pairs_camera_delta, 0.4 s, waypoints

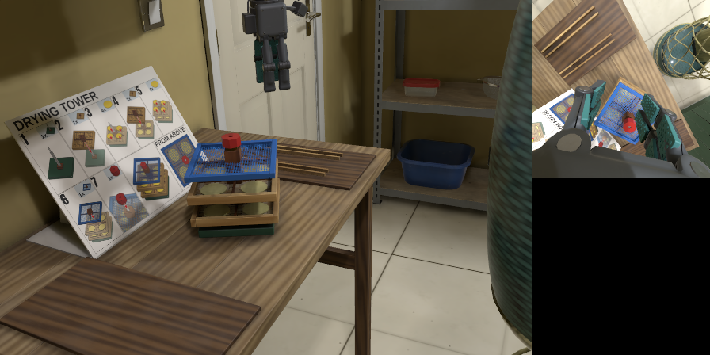R 13 -200 1089, 7 90 43, 22 40 -89, 61. Camera 560, -7 -90 -43

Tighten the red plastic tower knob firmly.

done
